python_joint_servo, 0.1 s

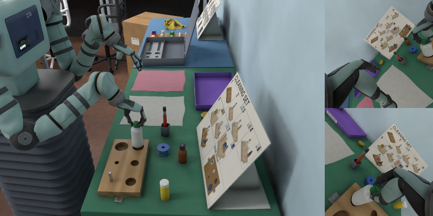R joints 23 13 -36 105 31 -101 71, 448 -62 136, 0 0 -100, 100 9 0, 14, tips 13 25 104, 20 52 105, 5 51 105. L joints 12 -5 -10 137 45 -144 62, 374 157 255, 0 0 -100, -100 0 0, 81, tips 13 10 103, 18 -89 104, 3 -90 105. Torso joints 356. Base. Camera 706 -900 763, -15 83 -54, 99 16 -4
right.servo_j([0.409, 0.223, -0.627, 1.829, 0.549, -1.770, 1.241])
right.gripper.move(0.014)
right.move_thumb(0.013, 0.025, 0.104)
right.move_index(0.020, 0.052, 0.105)
right.move_middle(0.005, 0.051, 0.105)
left.servo_j([0.211, -0.094, -0.183, 2.390, 0.777, -2.509, 1.089])
left.gripper.move(0.081)
left.move_thumb(0.013, 0.010, 0.103)
left.move_index(0.018, -0.089, 0.104)
left.move_middle(0.003, -0.090, 0.105)
torso.move(0.356)
base.move(0.000, 0.000, 0.000)

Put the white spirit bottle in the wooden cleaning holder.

right.servo_j([0.400, 0.235, -0.639, 1.827, 0.525, -1.737, 1.239])
right.gripper.move(0.000)
right.move_thumb(0.014, 0.043, 0.098)
right.move_index(0.019, 0.044, 0.102)
right.move_middle(0.005, 0.042, 0.101)
